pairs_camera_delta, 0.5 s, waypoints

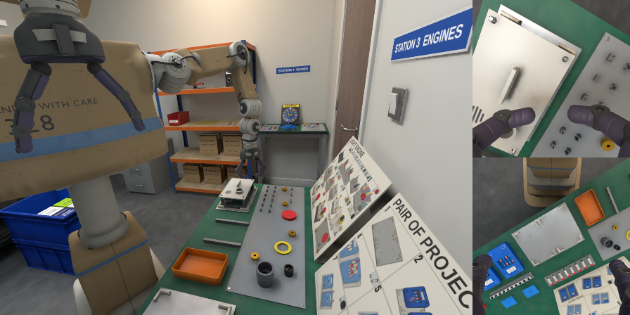R -223 -40 325, 6 94 34, 75 -27 60, 126, tips 0 -74 146, 0 74 147. L 66 93 951, 5 94 34, 97 -13 21, 31, tips 0 24 130, 0 -24 130. Base. Camera 1287, -7 -94 -34

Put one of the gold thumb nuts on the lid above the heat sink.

R: position x=+1 y=+0 z=+0 rotation rx=-0.1 ry=+0.0 rz=+0.0 | L: position x=+96 y=-11 z=+11 rotation rx=-2.5 ry=-41.4 rz=-15.5 grip=+1 thumb thumb_x=+0 thumb_y=+0 thumb_z=+0 | base forward=+0 left=+0 turn_left=+0.0
